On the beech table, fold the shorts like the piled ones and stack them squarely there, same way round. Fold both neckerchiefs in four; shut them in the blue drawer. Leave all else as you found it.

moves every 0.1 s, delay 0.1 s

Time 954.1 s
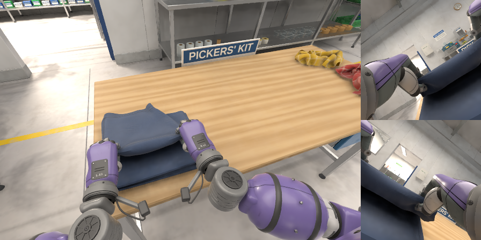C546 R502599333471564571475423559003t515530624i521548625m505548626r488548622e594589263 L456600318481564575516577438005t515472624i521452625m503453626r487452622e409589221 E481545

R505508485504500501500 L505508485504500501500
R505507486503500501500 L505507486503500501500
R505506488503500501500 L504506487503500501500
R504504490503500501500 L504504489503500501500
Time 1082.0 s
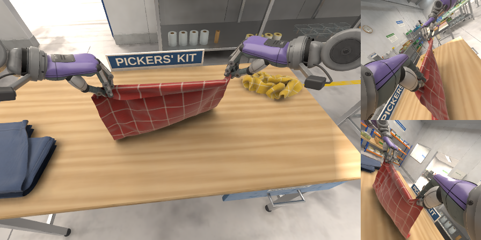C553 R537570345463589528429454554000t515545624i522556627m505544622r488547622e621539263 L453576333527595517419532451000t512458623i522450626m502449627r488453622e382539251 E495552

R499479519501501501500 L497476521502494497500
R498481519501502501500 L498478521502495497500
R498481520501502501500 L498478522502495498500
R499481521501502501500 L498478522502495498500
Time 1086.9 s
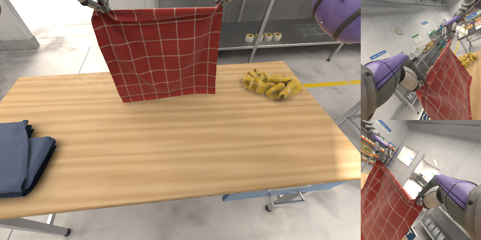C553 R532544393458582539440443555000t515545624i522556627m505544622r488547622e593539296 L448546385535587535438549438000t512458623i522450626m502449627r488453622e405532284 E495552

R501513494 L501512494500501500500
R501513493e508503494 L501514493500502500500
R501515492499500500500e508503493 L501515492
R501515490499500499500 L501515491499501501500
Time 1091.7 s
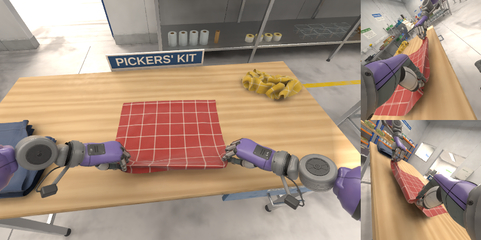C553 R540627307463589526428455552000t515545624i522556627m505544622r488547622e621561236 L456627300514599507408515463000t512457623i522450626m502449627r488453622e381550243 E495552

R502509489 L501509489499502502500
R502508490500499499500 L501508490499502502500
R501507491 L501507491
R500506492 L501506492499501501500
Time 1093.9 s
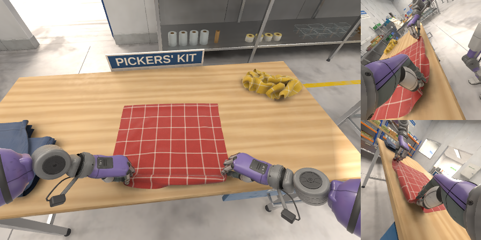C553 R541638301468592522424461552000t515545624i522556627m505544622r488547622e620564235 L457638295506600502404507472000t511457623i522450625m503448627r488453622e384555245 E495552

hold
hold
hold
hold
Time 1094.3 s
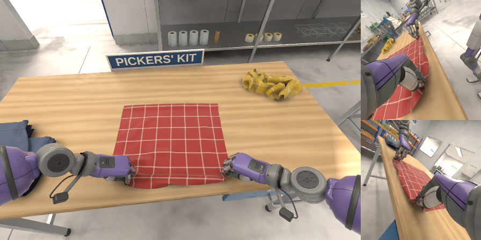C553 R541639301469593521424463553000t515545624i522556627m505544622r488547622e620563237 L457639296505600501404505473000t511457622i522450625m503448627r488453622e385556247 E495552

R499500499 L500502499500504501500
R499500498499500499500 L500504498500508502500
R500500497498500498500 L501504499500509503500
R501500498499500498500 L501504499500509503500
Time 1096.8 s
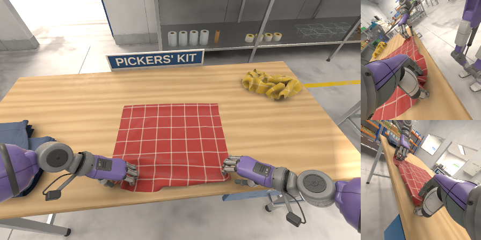C553 R544638298472594519423466553036t515521624i521572625m504572625r488572622e622559237 L453641294501600500401501487050t515486624i521420625m504420626r488420622e385556247 E495552

hold
hold
hold
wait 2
Re497507491
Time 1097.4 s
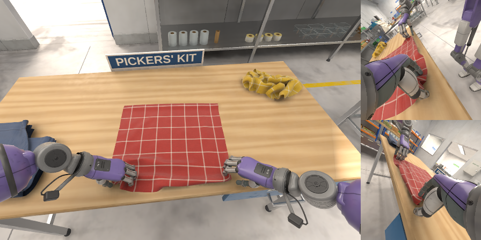C553 R545638298472594519423466553036t515521624i521572625m504572625r488572622e622559236 L452641293501600500401501487050t515486624i521420625m504420626r488420622e385556246 E495552

hold
Re495512485
Rt500497500i500503500m500503500r500503500 L500499499t500503500i500497500m500497500r500497500
R503497498t500492500i500508500m500508500r500509500e500500493 L499492500500498500500t500505500i500495500m500495500r500495500
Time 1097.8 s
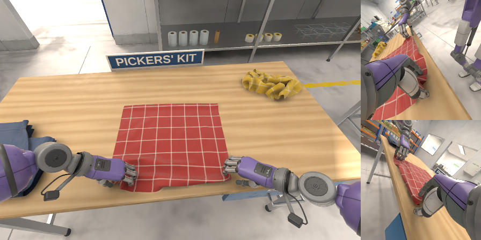C553 R545638298472594519423466553036t515521624i521572625m504572625r488572622e621562232 L452641293501600500401501487050t515486624i521420625m504420626r488420622e385556247 E495552

R505491497499501498500t500488500i500512500m500512500r500512500e507484504 L499485501501496500500
R507488495498502497500i500509500e510476508 L498481501501494499500
R508485497497503497500e509477506 L496480502500492499500
R508483502496504496500e504489494 L494480504500489499500
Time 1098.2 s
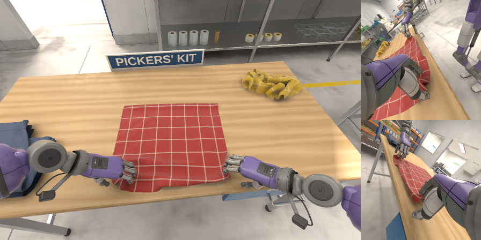C553 R547636296475595518423469555057t515511625i521583625m504583625r488584622e623557232 L452636294502600501402502482060t515490624i521416625m504416626r488416622e383553244 E495552

R508484507496506495500 L492484506500487500500
R510485514496508495500 L490486509500485500500
R509487519496508495500 L489489510499484500500
R508487525496508495500 L487489513500483500500
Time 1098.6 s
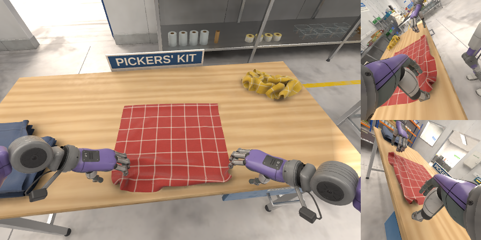C552 R551629299482597515426477563060t515509625i521584625m504584625r488585622e623556229 L448629296502600501407502464060t515491624i521416625m504416626r488415622e380548241 E495552

R506489527496508496500 L488491514500484500500
R505491528496508496500 L487493516500484500500
R504494526496508496500 L488494517500484500500
R503496524496509496500 L488496517500484500500
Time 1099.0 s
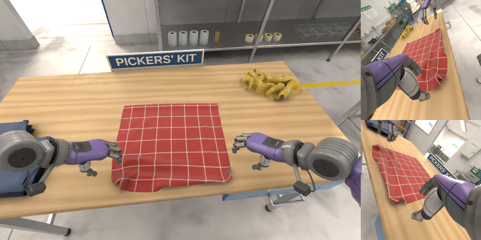C553 R554625310490599510432486572060t515509625i521584625m504584625r488585622e620563231 L443625302502600501418502443060t515491624i521416625m504416626r488415622e379546238 E495552

R502497522497509497500 L489497518500484500500
R502498522498510498500 L490497520500484500500
R501498522498510499500 L492498520500484500500e502502507
R501498522498510499500 L492498522500484500500
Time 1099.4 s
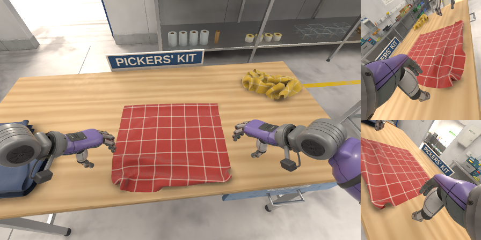C553 R555623319495600506442492581060t515509625i521584625m504585625r488585622e615571237 L438624310502600501434502425060t515491624i521416625m504416626r488415622e379546238 E495552

R500498522498509498500 L492498524499484500500
R500499522498509498500 L492499524499484501500
R499499521498509499500 L493499525500484501500
R499500518498508499500 L494499523500486500500
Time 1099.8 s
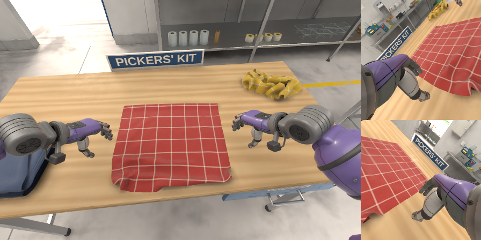C553 R555622329498600503454496589060t515509625i521584625m504585625r488585622e609578244 L435623320501600500453501412060t515491624i521416625m504416626r488415622e381548243 E495552

R499500516498507499500 L495499520500489500500
R498500512499505499500 L496499516500492500500
R498500508499504499500 L497500512500494501500
R499499505
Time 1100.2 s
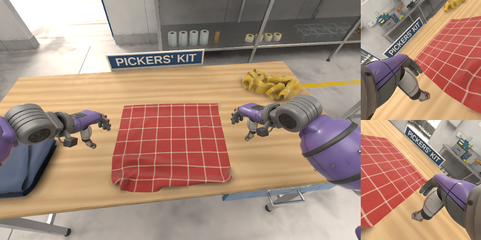C553 R555623335499600500463499593060t515509625i521584625m504585625r488585622e604582250 L433623328501600500468500405060t515491624i521416625m504416626r488415622e383551247 E495552

L499500502500499500500
hold
hold
R490502501500504500500t500504500i500497500m500497500r500497500 L508502503500496500500t500496500i500502500m500503500r500503500
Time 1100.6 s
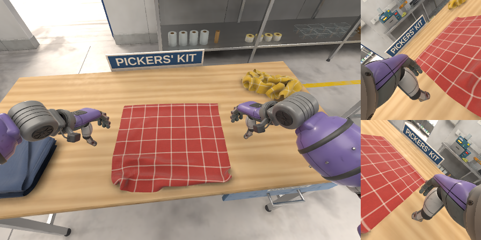C553 R555622337500600500465500594060t515509625i521584625m504585625r488585622e603582251 L432623330501600500471500404060t515491624i521416625m504416626r488415622e384552248 E495552

R480505502500509500500t500506500m500499500r500496500 L517504507500491500500t500494500m500502500r500504500
R474511503501513500500t501518498i500490499m500495499 L523510509501487500500t501482498i500509499m500505499
R473516504501515500500t500502500i500498500m500499500 L523517509501485500500t500499500i500501500m500501500
R477522503500515500500t500497500m500498500 L519522508500485500500i500501500m500501500e518523516
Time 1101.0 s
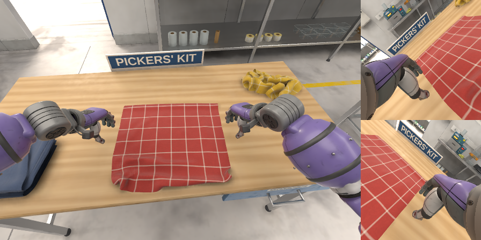C553 R548625337500600500476500597049t515517624i521580625m504582625r488581622e596588252 L438625332501600500482500402049t515483624i521419625m504418625r488419622e387557252 E495552

R482526502500514500500 L515527506500486500500e518522513
R489529501501510500500t500496500 L509529503500490501500
R493529500501505500500 L505528501500494500500
R497519499 L502518500
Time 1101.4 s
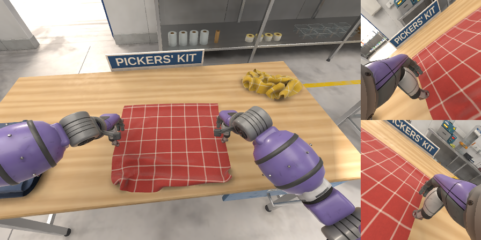C553 R540635338499600501495499600051t515514624i521580625m504580625r488581622e584596252 L444635335500600500502500400051t515486624i521420625m504419625r488419622e394566257 E495552

hold
hold
hold
L500501500
R500502500 L500502500
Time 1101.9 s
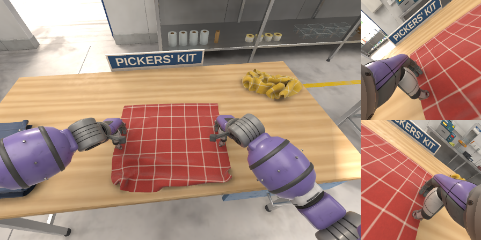C553 R539640338500600501496499600052t515513624i521580625m504580625r488581622e582597250 L445640335501600500504500400052t515486624i521420625m504419625r488419622e396569257 E495552

R500503500 L500503500
R500504500 L500504500
R500504500 L500504500
R500504500 L500504500
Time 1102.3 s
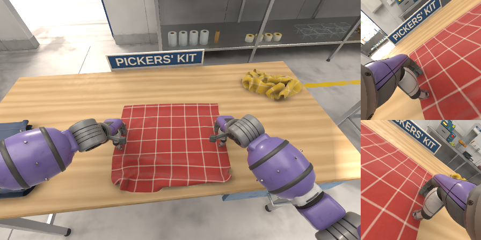C553 R539641338500600501496499600052t515513624i521580625m504580625r488581622e582597250 L445641335501600500504500400052t515486624i521420625m504419625r488419622e396570257 E495552

R500504500 L500504500
R500504500 L500505500
R500505500
hold
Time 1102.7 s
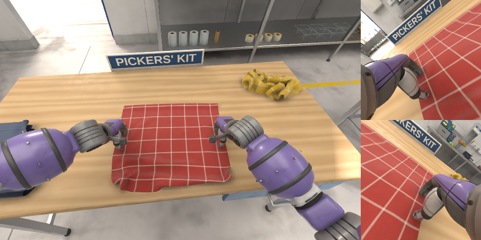C552 R539642339499600501496499600052t515513624i521580625m504580625r488581622e582597251 L445642335501600501504501400052t515487624i521420625m504420625r488419622e397570257 E495552

L500504499
hold
R500504499
Rt500501501m500500501 Lm499500500
hold
Rt501501501
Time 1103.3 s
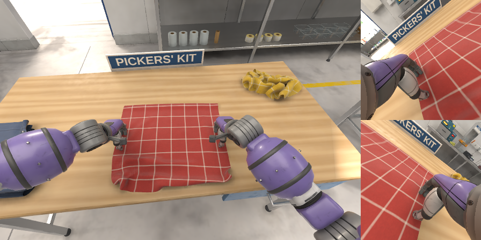C552 R539642338499600501496499600052t515513624i521580625m504580625r488581622e582597251 L445642335501600501504501400052t515487624i521420625m504420625r488419622e397570257 E495552

Lm500500501
Rt501503500i500497500m500497500r500497500 Lt500497500i500503500m500502501r500503500
R501504500t500505500i500495500m500495500r500495500 Lt500495500i500505500m500505500r500505500
R501504500500500500500i500495500m500494500r500495500 Lr500505500
R501503500i500495500m500494500r500495500 Lt500495500i500505500m500505500r500505500
R500503500499500499500t500505500i500495500m500494500r500495500 L500503500i500505500m500504500r500505500
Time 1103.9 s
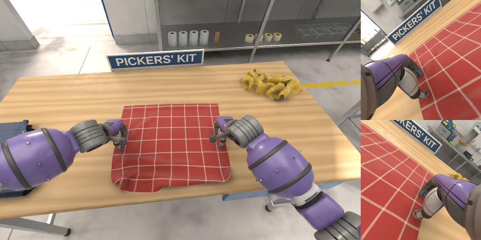C552 R539642338499600500496499600048t515514625i521576625m504577626r488577622e582597251 L445642335501600501504501400047t515485624i521423625m504422625r488423622e397570257 E495552

Ri500495500m500494500r500495500 Lt501495500i500505500m500504500r500505500
R500504500500500500500t500506500i500495500m500495500r500495500 Lt501495500i500505500m500504500r500505500
Rt500506499i500495500m500495500r500495500 Lt501495500i500505500m500504500r500505500
Rt501507499i500495500m500495500r500495500 L500504500t500495500i500505500m500504500r500505500
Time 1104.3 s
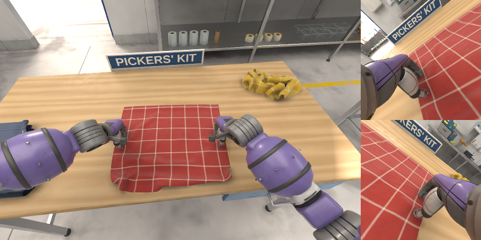C552 R539642338500600500496500600038t514517625i521569625m504570626r488571622e582597251 L445642335501600501504500400038t515482624i521429625m504428625r488430622e397570257 E495552

Rt501507500i500495500m500495500r500495500 Lt500495500i500505500m500504500r500505500
Ri500495500m500495500r500495500 Lt501494500i500505500m500504500r500505500
Rt500505500i500495500m500495500r500495500 Lt501494500i500505500m500504500r500505500
Rt500507500i500495500m500495500r500495500 Lt501493500i500505500m500504501r500505500
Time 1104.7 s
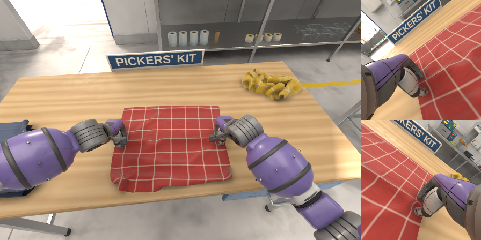C552 R539642338500600500496500600027t515522625i521563625m504564625r488564622e582597251 L445642335501600500504500400030t514479625i521435625m504433625r488436622e397570257 E495552

Rt500508500i500495500m500495500r500495500 L499504500t501493500i500506500m500504501r500505500
Rt500508500i500495500m500495500r500495500 Lt501492500i500506500m500505500r500505500
Rt500508499i500494500m500495500r500494500 Lt500492500i500506500m500506500r500505500
Rt501509499i500494500m500494500r500494500 Lt500492500i500506500m500505500r500505500
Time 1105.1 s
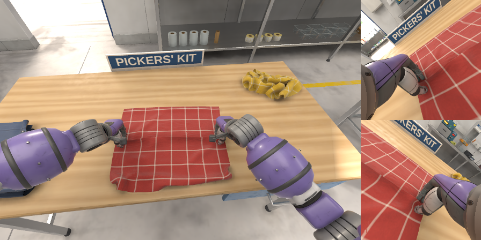C552 R539642338500600500496500600016t514527625i521557626m504558626r488558622e582597251 L445642335501600500504500400019t515474625i521441626m504438625r488442622e397570257 E495552

Rt501508499i500494499m500494499r500494500 L499504500t500491499i500506500m500505500r500505500
Rt501507500i500494499m500494500r500494500 Lt501490499i500507499m500506500r500505500
Rt500502500i500495499m500495500r500495500 L500503501t501490499i500507498m500506500r500505500
Rt501504499i500499500m500499500 L500503500t500491499m500506499r500505500
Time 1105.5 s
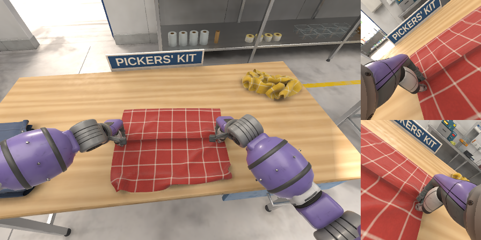C552 R539642338500600500496500600003t514533625i521551626m504551625r488550622e582597251 L445642335501600500504500400007t515468625i521448626m504445626r488449622e397570257 E495552

Rt502520493i499489496m500495497 L500504500
Rt504535485i498482491m501492495 Lt502482494i499510497m501505498
Rt506542478i497476487m501488493 Lt504468485i498518491m501509495
Lt506457476i497525487m501512493
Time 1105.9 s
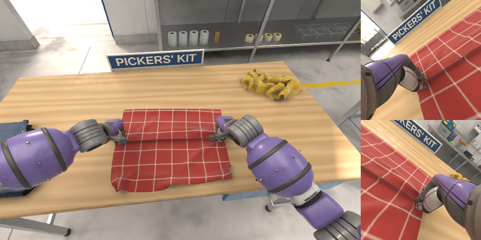C552 R539642338500600500496500600000t514535625i521549625m504549625r488547622e582597251 L445642335501600500504500400000t515465625i521450625m504449626r488453622e397570257 E495552

hold
hold
Rt506541478
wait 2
Ri497475487
hold
R501502500 L500502499
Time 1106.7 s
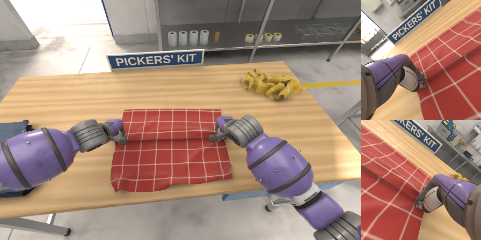C552 R539642338500600500496500600000t514536624i521550626m504550626r488547622e582597251 L445642335501600501504500400000t515463625i521451625m501449625r488453622e397570257 E495552

R501498500 L500497499
R501492500 L500492499
R500485500m501485492 L499484500500500501500
R500479500 L500480499
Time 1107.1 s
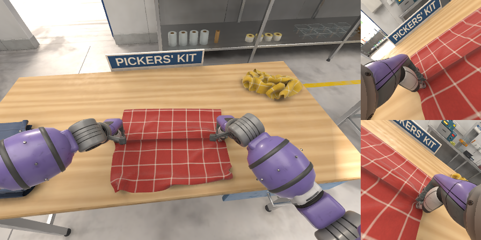C553 R539639338500600500496500600000t514536624i521549625m504551626r488547622e582597251 L445639334501600500504500400000t515463625i521451625m501449625r488453622e396569256 E495552

R500475501 L500476499
R500472501 L500473499
R500469501t507542478 L500470500
R500467501 L500468500
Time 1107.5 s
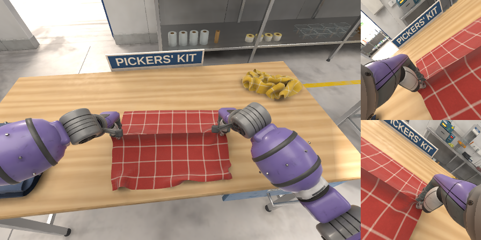C553 R539628338500600500496500600000t514536624i521549625m503551626r488547622e583596253 L445629334500600500504500400000t515463625i521451625m501449625r488453622e394566256 E495552

R500468501501499500500 L500469500500499501500
R500467502502499500500 L500468500501499501500e494486503
R500466503502499500500 L500467500502499500500e494485502
R500465504503499500500 L500466501503499500500e494487501
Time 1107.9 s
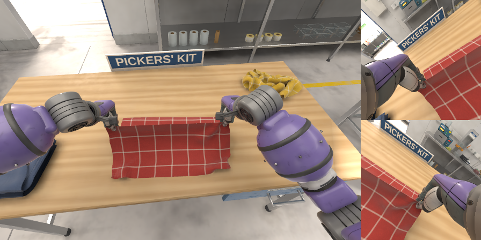C553 R539614339500600502495498600000t514536625i521549625m503551627r488547622e585593258 L445615334499600502505502400000t515463625i521451625m501449625r488453622e391561257 E495552

R500467504503499500500 L500468501503499500500e495489501
R500469505503499500500 L500469502503499500500
R499470506503499500500 L499470503503499500500
R499472508503499500500 L499472503503499500500
